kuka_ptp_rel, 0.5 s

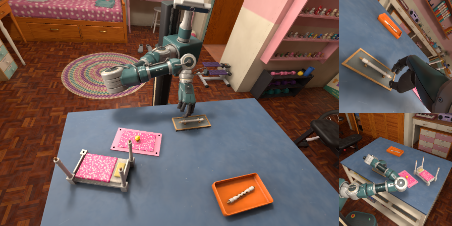R joints 98 74 -73 139 68 -107 78, 407 -265 79, 0 -12 -99, 91 -41 5, 26, tips 15 26 124, 24 67 126, 7 68 126, -10 40 66, -21 39 60. Torso joints 444. Base. Camera 733 -696 611, -48 49 -72, 61 79 13

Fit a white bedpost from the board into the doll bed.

PTP_REL {A1 -2.72, A2 -7.49, A3 -2.23, A4 -2.81, A5 -4.09, A6 -0.25, A7 3.95}
GRIP(26.4)
